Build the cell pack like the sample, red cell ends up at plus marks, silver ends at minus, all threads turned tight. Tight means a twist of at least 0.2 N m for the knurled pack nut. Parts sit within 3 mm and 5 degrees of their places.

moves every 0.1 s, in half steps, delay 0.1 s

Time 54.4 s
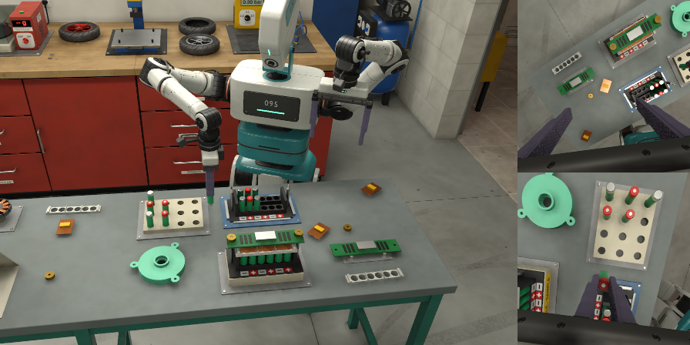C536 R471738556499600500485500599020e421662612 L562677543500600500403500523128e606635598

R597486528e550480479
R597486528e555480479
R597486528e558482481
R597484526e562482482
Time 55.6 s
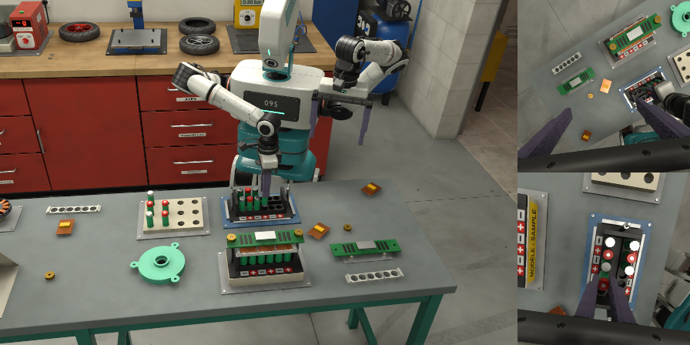C536 R514750569500600500485500599020e449659600 L561677543500600500403500523128e606635598

R500502500
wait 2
R498504499
R498510499
R500520500
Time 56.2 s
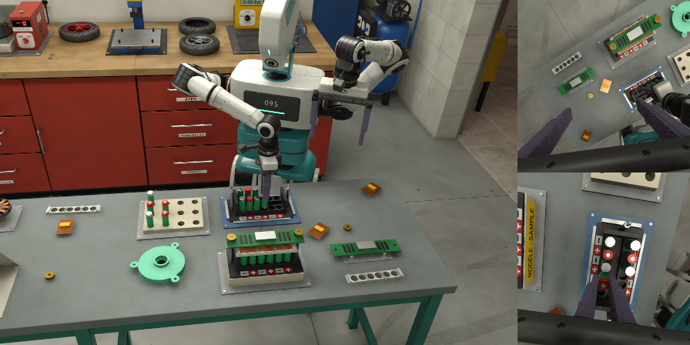C536 R514751569500600500485500599020e449660599 L562677543500600500403500523128e606635598

R500528500
R500526500
R500518500
hold
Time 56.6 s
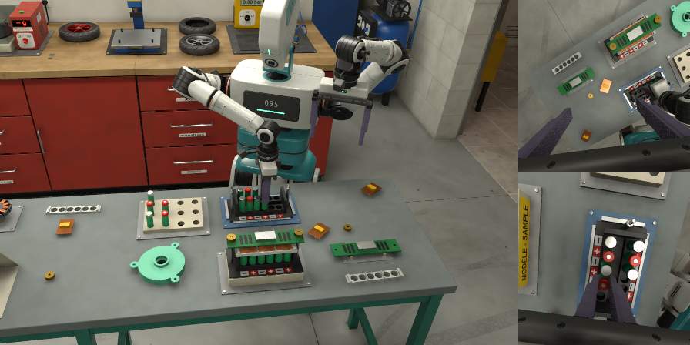C536 R514756569500600500485500599020e450663598 L562677543500600500403500523128e606635598

R500502500
hold
hold
R500502500500500500516
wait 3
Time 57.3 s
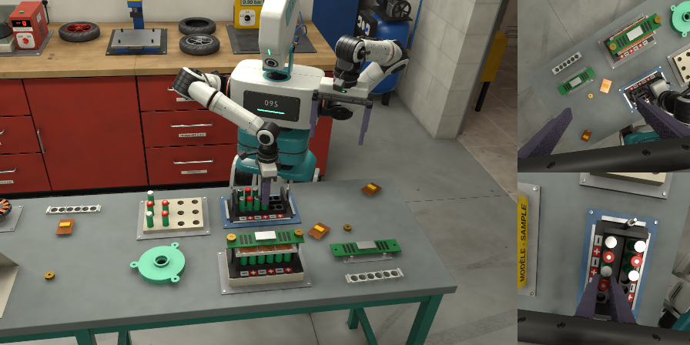C536 R514757569500600500485500599020e450663598 L562677543500600500403500523128e606635598

hold
hold
R497480501
R496448500
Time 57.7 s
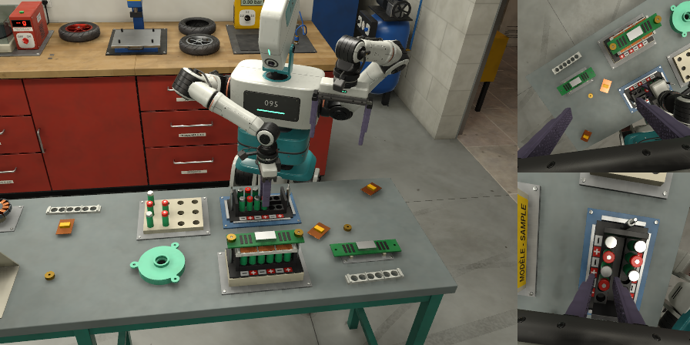C536 R514757569500600500485500599036e450663598 L562677543500600500403500523128e606635598

R474430496
R442434495e453470532
R415454493e433480537
R398478490e424496536
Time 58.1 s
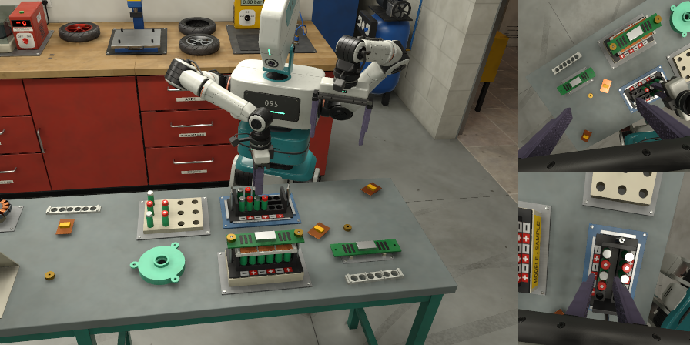C536 R505743568500600499485501599036e443658603 L562677543500600500403500523128e606635598

R392492489e422506537
R391496490e426512537
R391498490e431512540
R392498489e437514542
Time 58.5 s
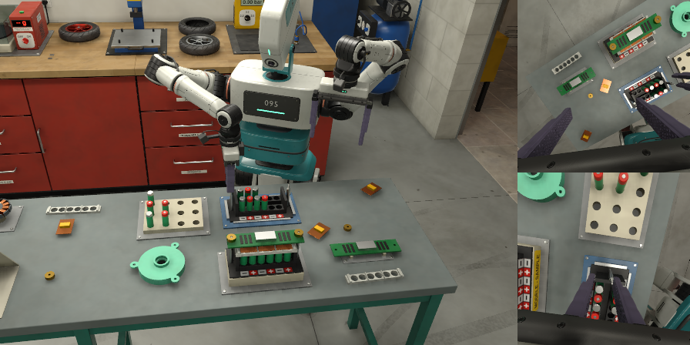C536 R481741565500600500485500599036e426658611 L562677543500600500403500523128e606635598

R392496489e445516541
R392496489e449518542
R393496492e455518540
R392496489e458518538
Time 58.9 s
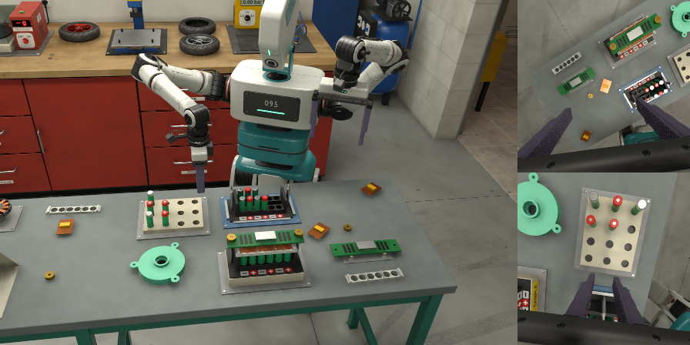C536 R457740563500600500485500599036e412662621 L562677543500600500403500523128e606635598

R394508490e464522532
R401528489e468528525
R421550492e477530514
R452570494e485530502
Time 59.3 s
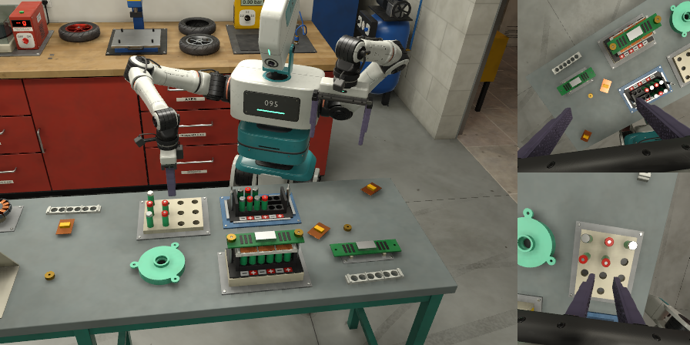C536 R434744560500600500485500599036e404668628 L562677543500600500403500523128e606635598

R478572498
R494556499
R500534500500502500500
hold
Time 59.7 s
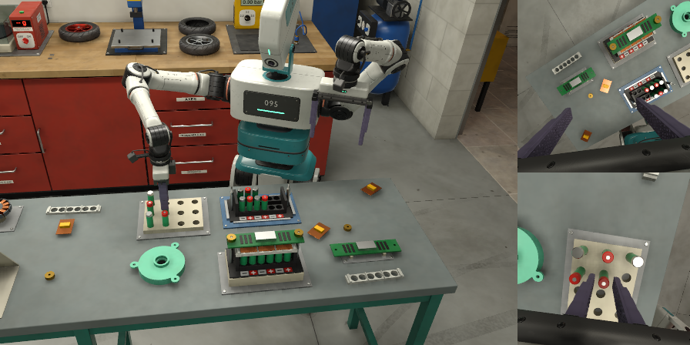C536 R430758560500600500485500599036e401674628 L562677543500600500403500523128e606635598

R500502500
hold
hold
R500500500500500500476
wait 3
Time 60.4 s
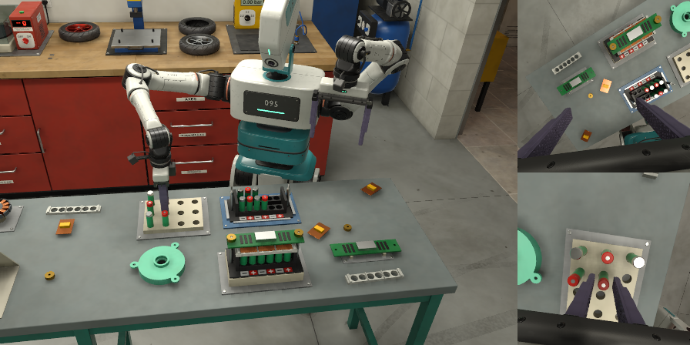C536 R430759560500600500486500599035e401674627 L562677543500600500403500523128e606635598

hold
hold
R503482499
R503450499
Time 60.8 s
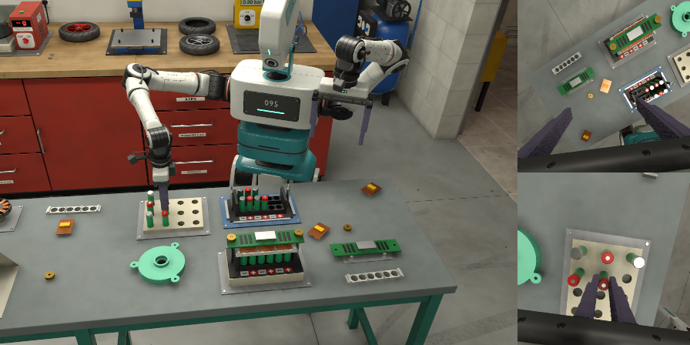C536 R430758560500600501486500599020e401674628 L562677543500600500403500523128e606635598

R511424502
R524412507e511462509
R544416512e519456504
R567430517
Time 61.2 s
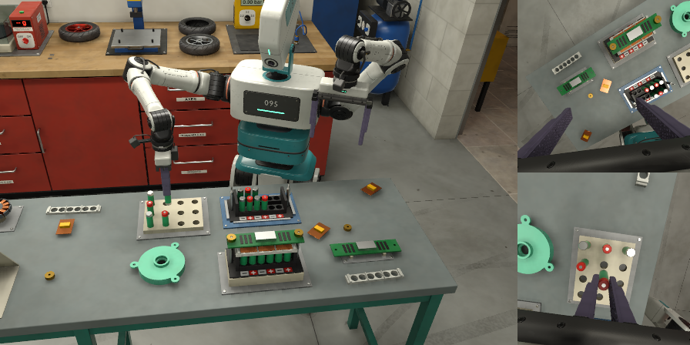C536 R434742561500600500486500599020e402669629 L561677543500600500403500523128e606635598

R584452520
R592470523
R596482523
R599486525e537470478
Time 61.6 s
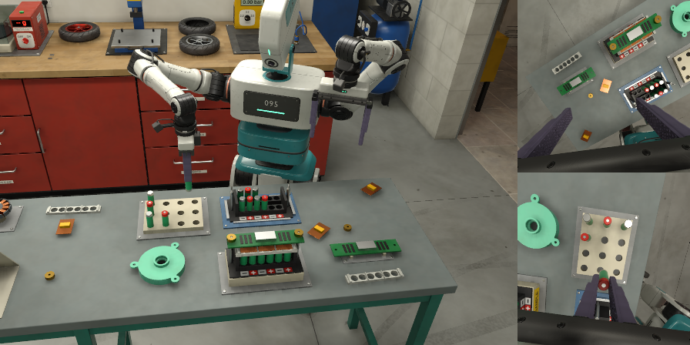C536 R452732566499600500486500599020e408661627 L562677543500600500403500523128e606635598

R599488525e542468476
R598488524e546472474
R598488524e550474472
R598488524e554474472
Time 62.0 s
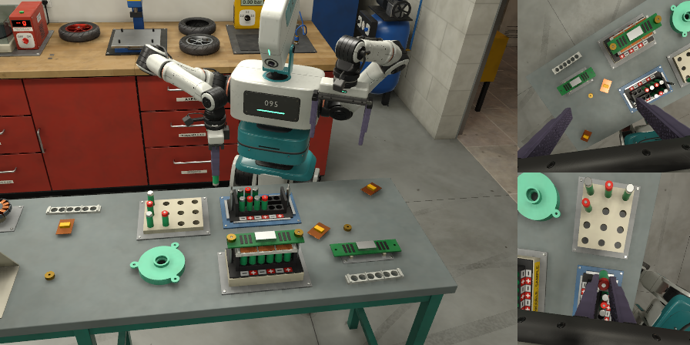C536 R474729571499600500486500599020e417655622 L562677543500600500403500523128e606635598

R599486525
R599486525
R598492524
R596502523
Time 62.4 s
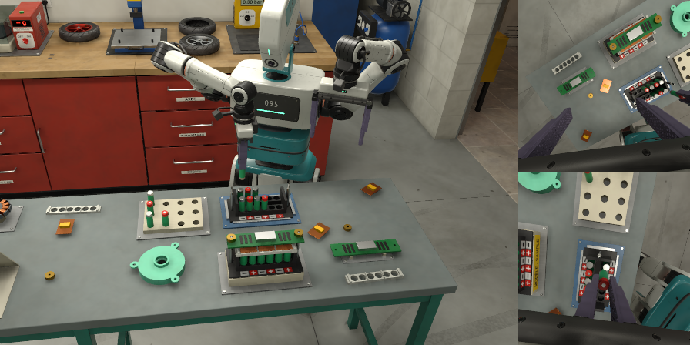C536 R496726577499600500486500599020e431649615 L562677543500600500403500523128e606635598

R580528518e561494476
R553564513e544508473
R525584508e524522472
R508584502e513526475
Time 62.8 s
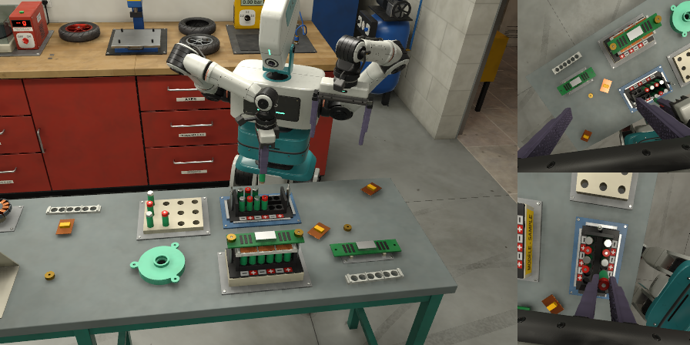C536 R512736581500600500486500599020e444648609 L562677543500600500403500523128e606635598

R500570500
R498550499
R500530500
R500512500
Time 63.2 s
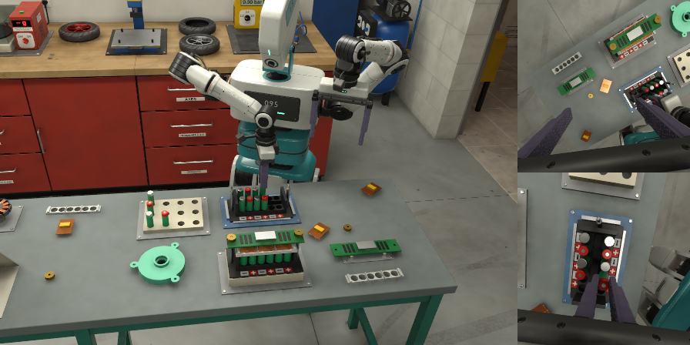C536 R512750581500600500486500599020e446653605 L562677543500600500403500523128e606635598

hold
hold
R498504499
R498510499
R499520502
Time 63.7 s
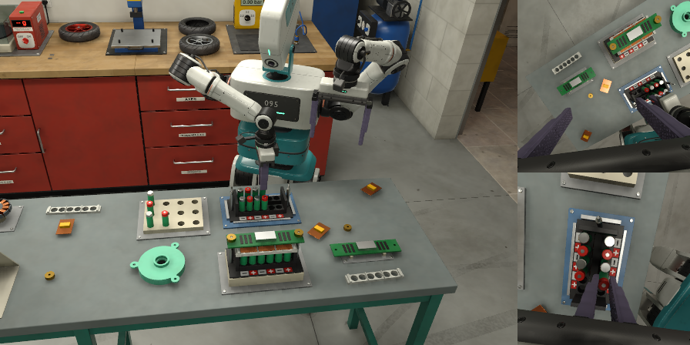C536 R512751581500600500486500599020e447654604 L562677543500600500403500523128e606635598

R500528500
R500526500
R500518500
hold
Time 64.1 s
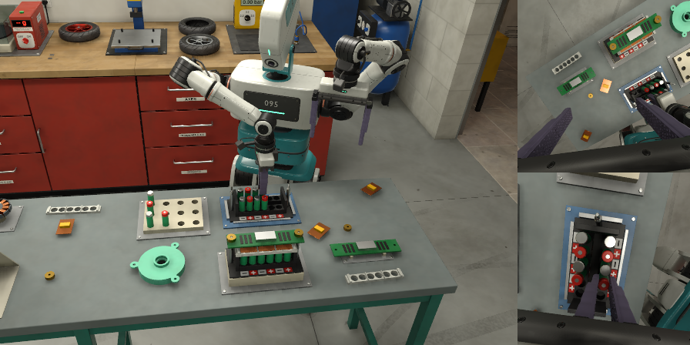C536 R512756581500600500486500599020e447656602 L562677543500600500403500523128e606635598

hold
R500500500
hold
R500500500500500500516
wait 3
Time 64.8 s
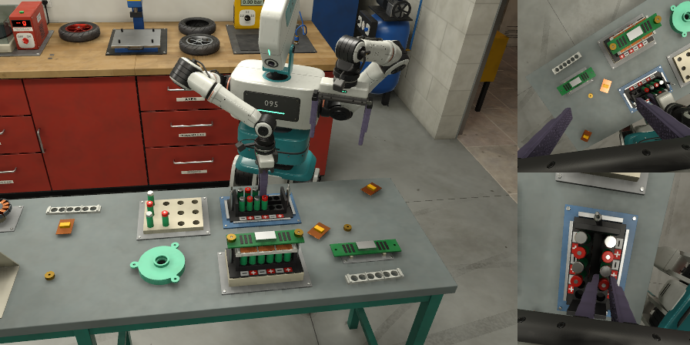C536 R512757581500600500486500599020e448657602 L562677543500600500403500523128e606635598

hold
hold
R500494500
R497464501
R490434497
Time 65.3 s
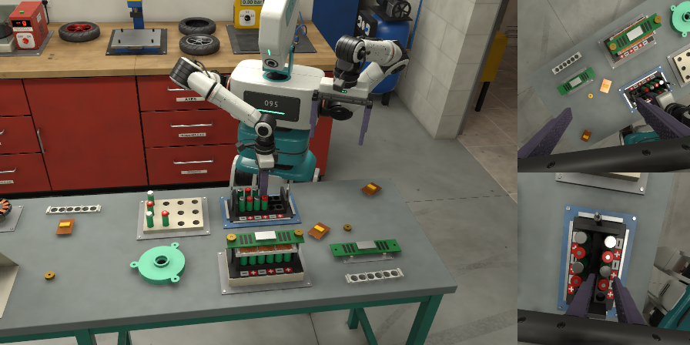C536 R512757581500600500486500599036e447657602 L562677543500600500403500523128e606635598

R466424487e465472530
R440432475e449480535
R419460468e437498530
R405490464
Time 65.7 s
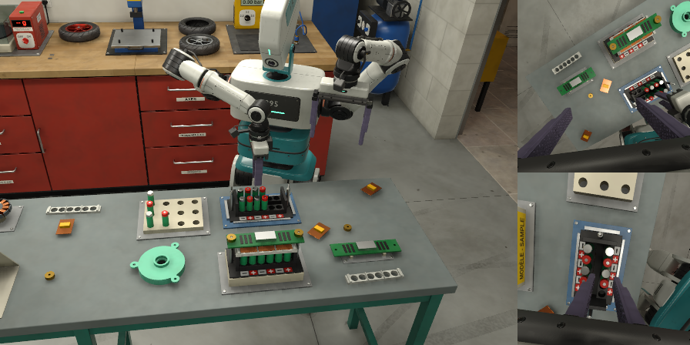C536 R505742578500600500486500599036e439651608 L562677543500600500403500523128e606635598

R397506461
R397510461
R398510460
R398508460e455520524
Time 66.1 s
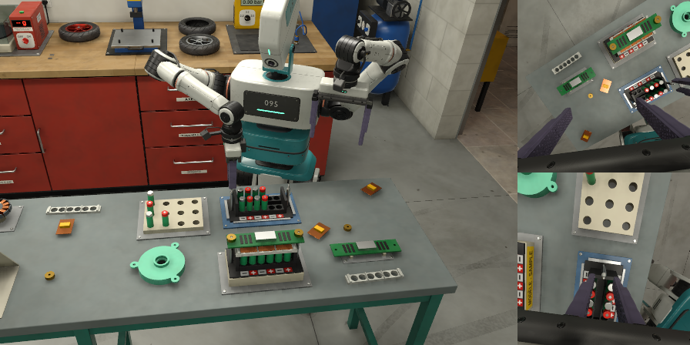C536 R483741570501600500486500599036e424656614 L562677543500600500403500523128e606635598

R398508460e460518523
R400508461e464522520
R400510461e469524516
R398510460e474524512
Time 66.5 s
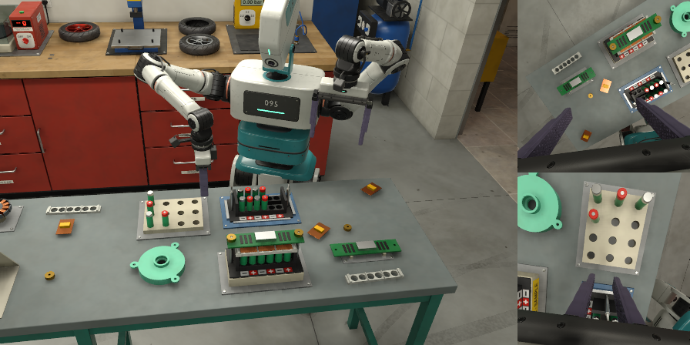C536 R460743561501600500486500599036e414661619 L562677543500600500403500523128e606635598

R398508460
R399510462
R400510461
R403514463
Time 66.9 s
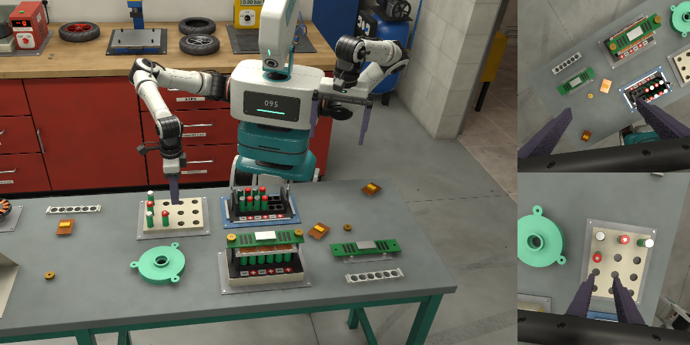C536 R437745552501600501486499599036e409667621 L562677543500600500403500523128e606635598

R424534468
R448554478
R475556487e499520495
R493544496
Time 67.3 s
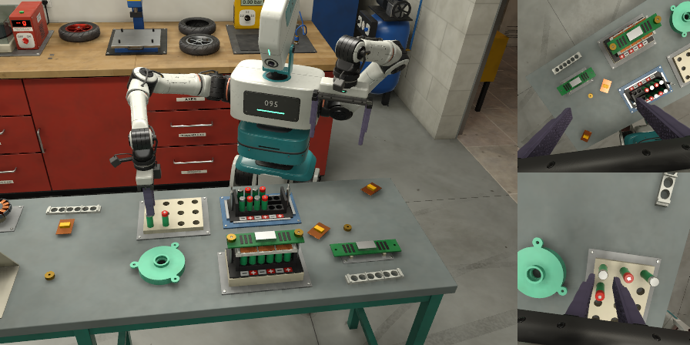C536 R420753545501600501486499599036e408675618 L562677543500600500403500523128e606635598

R503522499
R502506501
hold
R500500500
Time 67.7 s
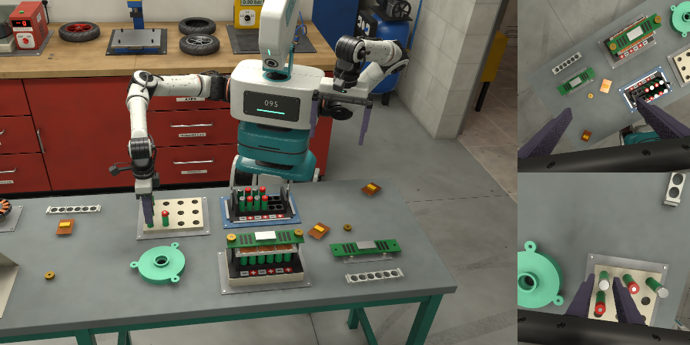C536 R419759545500600500486500599036e408676617 L562677543500600500403500523128e606635598

R500500500500500500476
hold
hold
hold
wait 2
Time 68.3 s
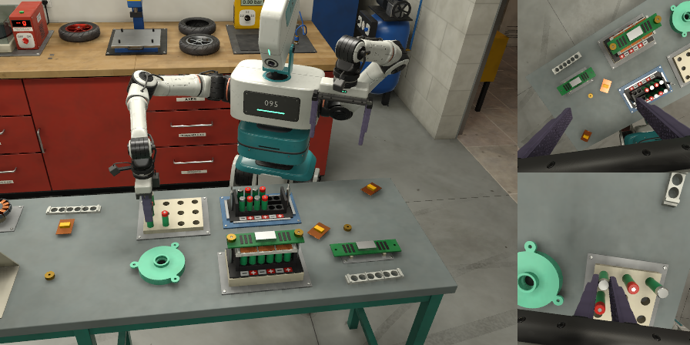C536 R419759545500600500486500599020e408676617 L562677543500600500403500523128e606635598

R500494500
R503466499
R504434500
R517412503
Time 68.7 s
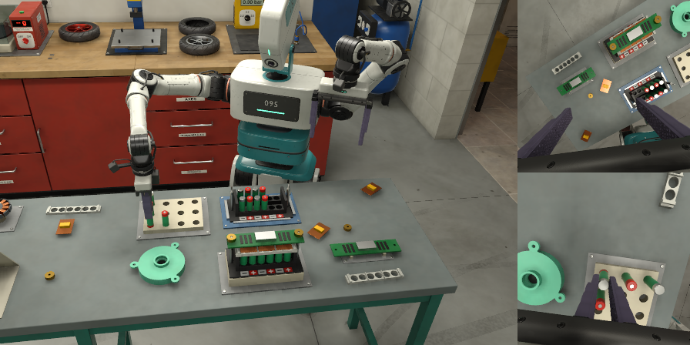C536 R420754545500600500486500599020e408675618 L561677543500600500403500523128e606635598

R531408507
R553420513
R575438519e519458507
R590462521500498500500e521462503
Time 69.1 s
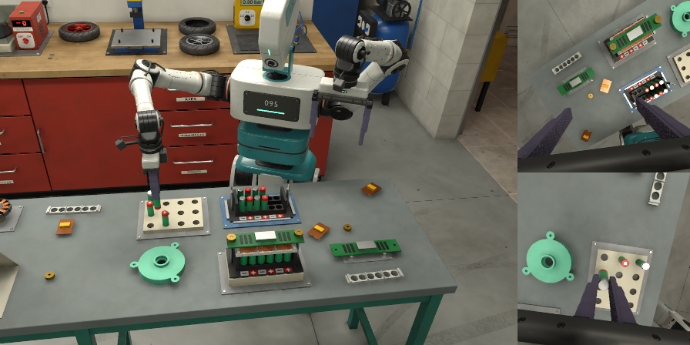C536 R429735547500600500486500599020e410667620 L562677543500600500403500523128e606635598

R598480524
R602494524
R602500524
R600500523
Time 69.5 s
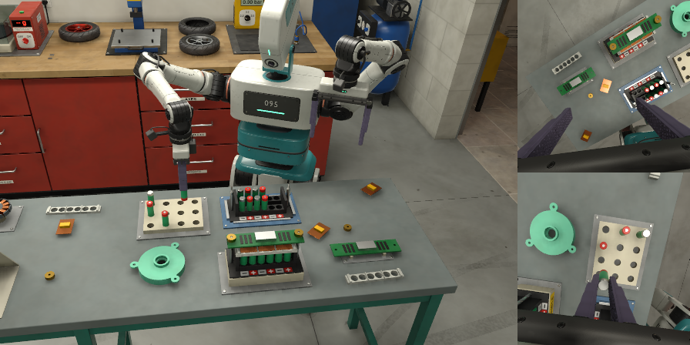C536 R450731552499600500485500599020e415660619 L562677543500600500403500523128e606635598

R602500524e536478482
R601500526e542476481
R599500525e546480479
R600500523
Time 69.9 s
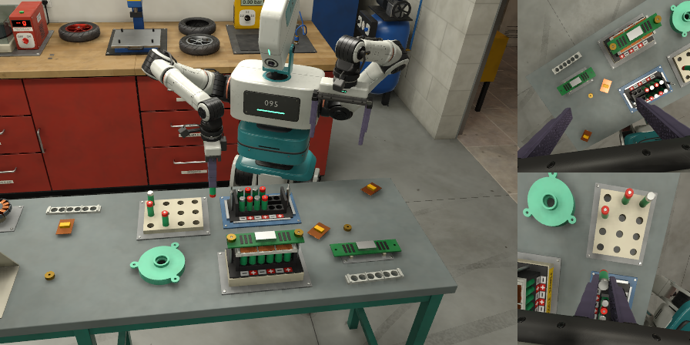C536 R473731558499600500485500599020e423656615 L562677543500600500403500523128e606635598

R602500524
R602500524
R600500523
R600500523e570486481
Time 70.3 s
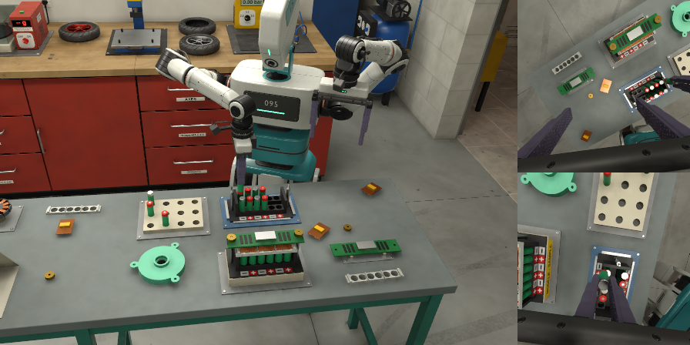C536 R496732563500600500485500599020e435653610 L562677543500600500403500523128e606635598

R599504525
R592522523
R576542518
R545562511
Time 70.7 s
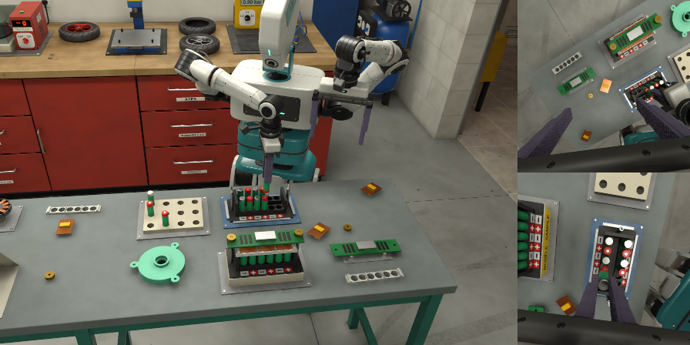C536 R517735569499600500485500599020e451651605 L562677543500600500403500523128e606635598

R514572504
R500562500
R498542499e507510492
R498522499e507502497
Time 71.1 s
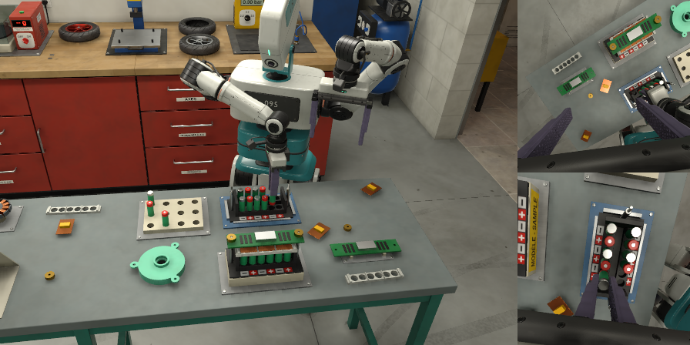C536 R520749570500600500485500599020e456657600 L561677543500600500403500523128e606635598

hold
hold
hold
R500502500
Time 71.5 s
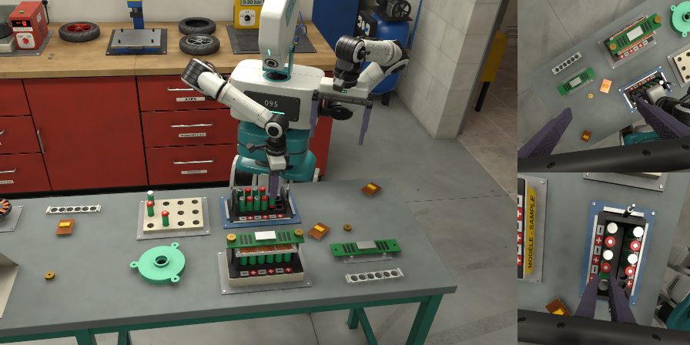C536 R520751570500600500485500599020e457657600 L562677543500600500403500523128e606635598

R499508502
R499520502
R500530500
R500526500
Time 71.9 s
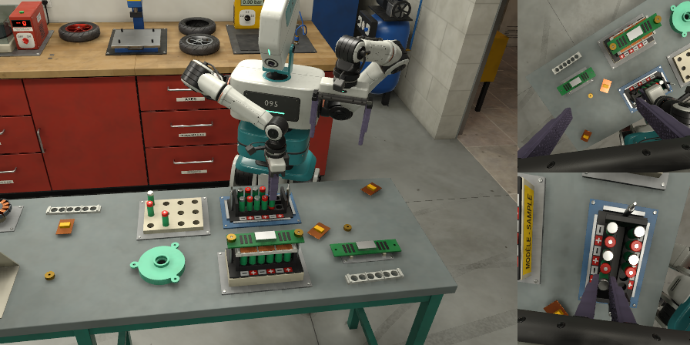C536 R520754570500600500485500599020e457658600 L562677543500600500403500523128e606635598

R500516500
R500508500
hold
R500500500
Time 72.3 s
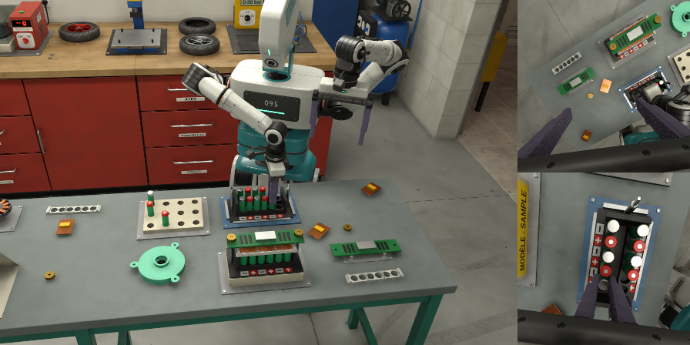C536 R520757570500600500485500599020e457660598 L562677543500600500403500523128e606635598

hold
R500500500500500500516
hold
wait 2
R499496502
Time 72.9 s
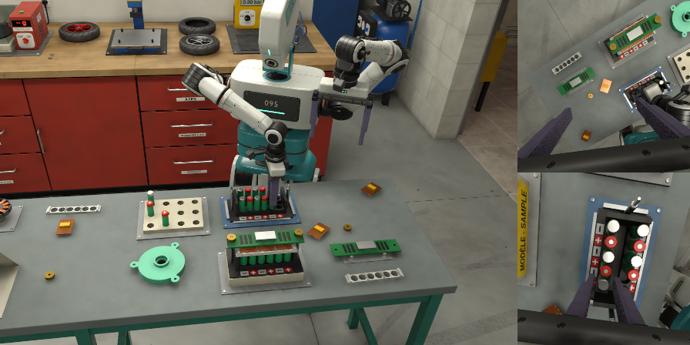C536 R520757570500600500485500599036e457660598 L562677543500600500403500523128e606635598

R497466501
R488436500
R461430500
R431444503
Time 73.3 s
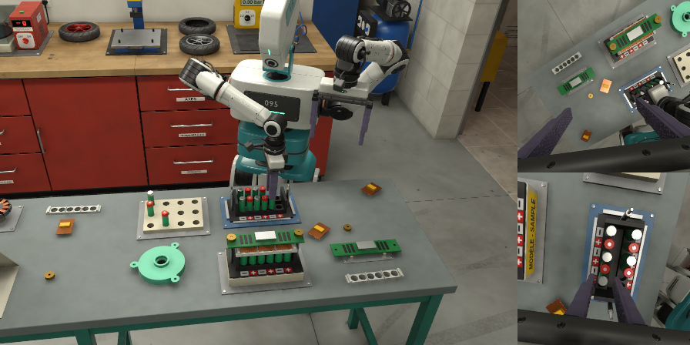C536 R518748570500600500485500599036e455657600 L562677543500600500403500523128e606635598

R410466502e425480534
R397486504
R395496504
R394498501
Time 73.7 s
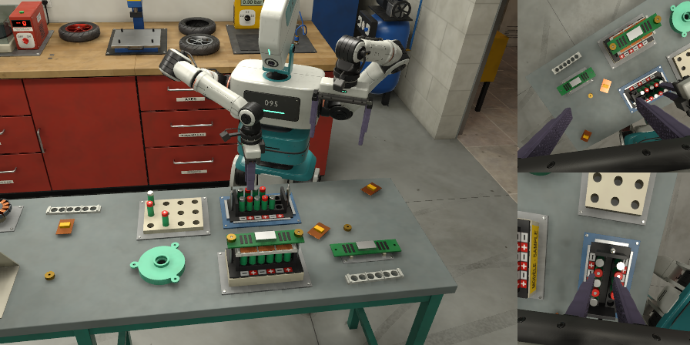C536 R497741570501600499485501599036e438652608 L562677543500600500403500523128e606635598

R396498502e428506545
R395498504
R395498504
R394498501
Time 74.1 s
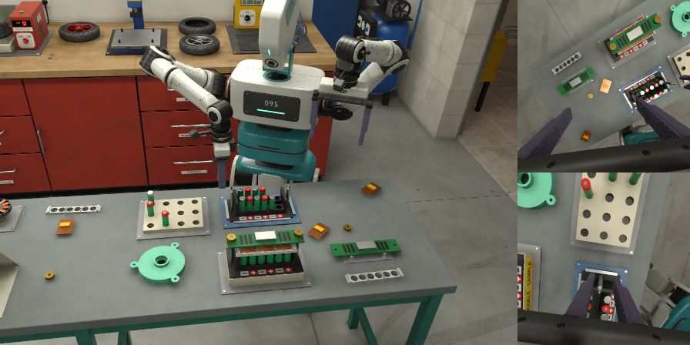C536 R474741571501600500485501599036e421655618 L562677543500600500403500523128e606635598

R394498501e446516551
R394496501
R396496502
R396498502
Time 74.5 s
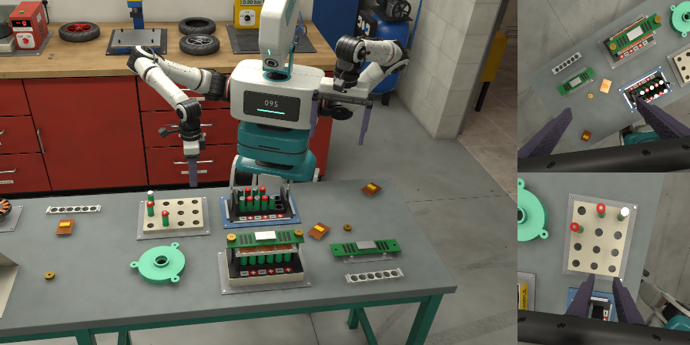C536 R450740571501600500485500599036e407659630 L562677543500600500403500523128e606635598

R396498502e460536543
R394502501e465538539
R400520503
R412542503e474544524
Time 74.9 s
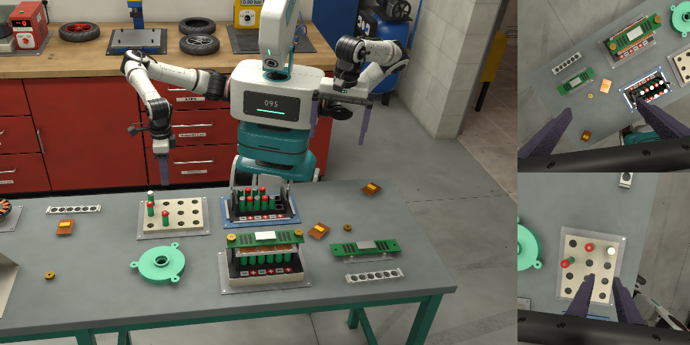C536 R427741571501600500485500599036e398667640 L562677543500600500403500523128e606635598

R441562502e478548513
R469572500
R489562498
R498544499499502502500
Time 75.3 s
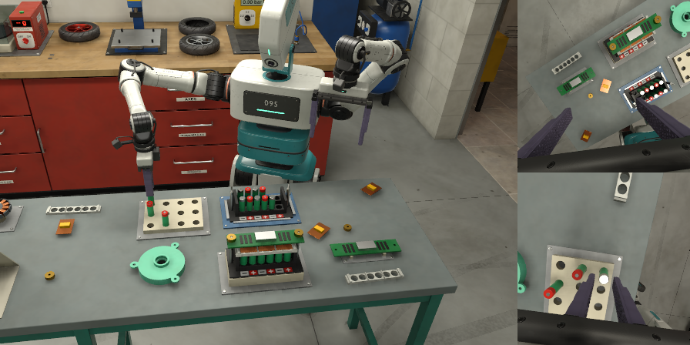C536 R415754572500600500485500599036e393677643 L561677543500600500403500523128e606635598

R502522501
hold
hold
hold
R501500498500500500476
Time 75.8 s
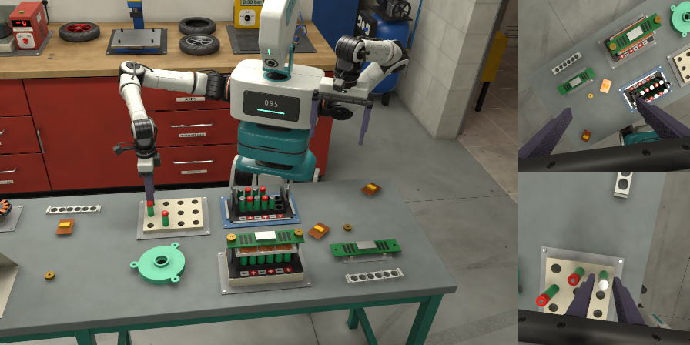C536 R415759572500600500486500599036e393679643 L562677543500600500403500523128e606635598

hold
hold
hold
hold
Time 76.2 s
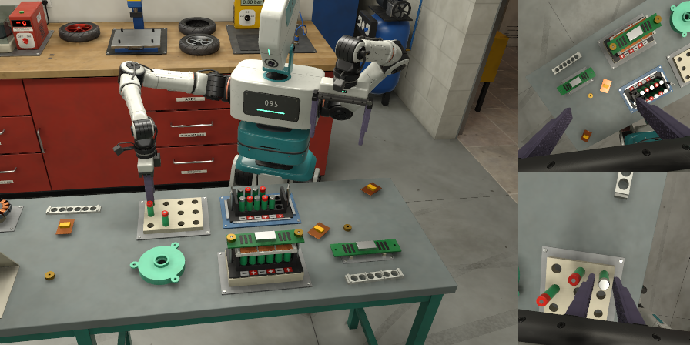C536 R416759572500600500486500599028e393679643 L562677543500600500403500523128e606635598

hold
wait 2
R500480500
R502448501
R520426502
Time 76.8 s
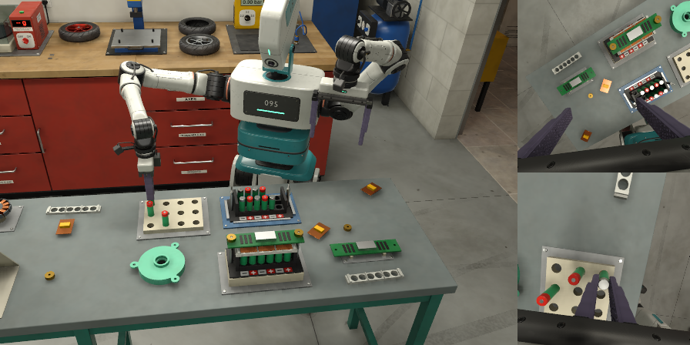C536 R416757572500600500486500599020e393678643 L561677543500600500403500523128e606635598

R551424505
R578440507e519460484
R595466508
R604484509
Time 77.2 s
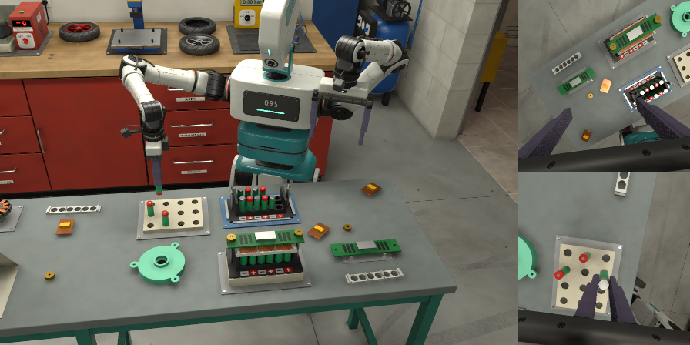C536 R426742573499600500486500599020e395672642 L562677543500600500403500523128e606635598

R608490511
R608490511e535468458
R609490510e541466455
R607488508e547468453
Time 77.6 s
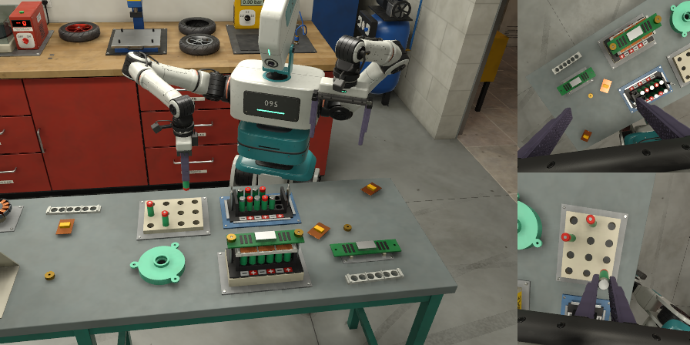C536 R449739575499600500486500599020e402665633 L561677543500600500403500523128e606635598

R606488510e552470452
R606488510e558470451
R607490508e564472452
R609490510e570474454
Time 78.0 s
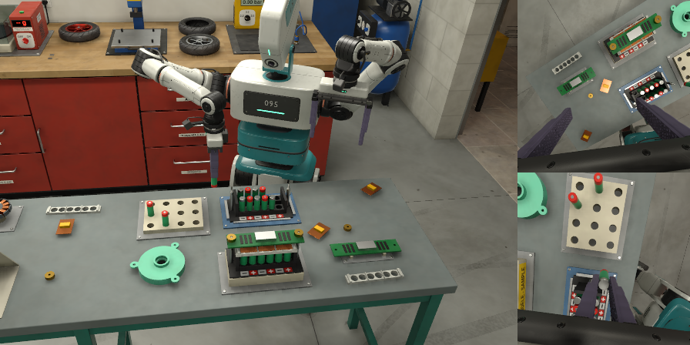C536 R473736578499600500486500599020e414658622 L561677543500600500403500523128e606635598

R607488508e574476456
R606488510e578478460
R606490510e582482465
R603498508e582490468
